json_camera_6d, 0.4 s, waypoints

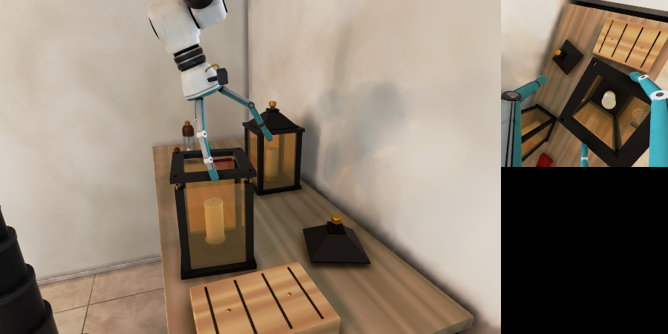R -41 -31 673, 36 84 40, -91 41 -4, 175, tips 0 -90 199, 90 52 195, -90 52 195. Camera 1250, -1 -94 -35
{"arm": {"position": [-0.041, -0.031, 0.673], "rotation": [0.200, 0.349, -0.916, -0.910, 0.412, -0.042], "gripper": 0.175, "thumb": [0.000, -0.090, 0.199], "index": [0.090, 0.052, 0.195], "middle": [-0.090, 0.052, 0.195]}}

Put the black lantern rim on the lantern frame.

{"arm": {"position": [-0.041, -0.022, 0.677], "rotation": [0.193, 0.349, -0.917, -0.912, 0.409, -0.036], "gripper": 0.171, "thumb": [0.000, -0.090, 0.200], "index": [0.030, 0.040, 0.204], "middle": [-0.030, 0.040, 0.205]}}
